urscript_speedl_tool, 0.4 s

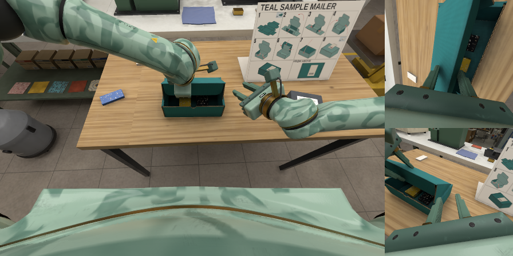R 163 367 342, -35 44 83, 78 -35 52, 31. L -27 393 383, 1 86 51, 0 51 -86, 44. Base. Head 0 62. Camera 1378, 0 88 47, 100 0 0

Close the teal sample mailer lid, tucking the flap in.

speedl(in_tool([0.027, 0.043, -0.010, 0.18, -0.62, -1.16]), a=5) # right
rq_move(176) # right
speedl(in_tool([-0.001, 0.056, 0.012, 0.28, -0.01, 0.00]), a=5) # left
rq_move(156) # left
set_base([0.000, 0.000, 0.000])
set_head([0.00, 0.00])
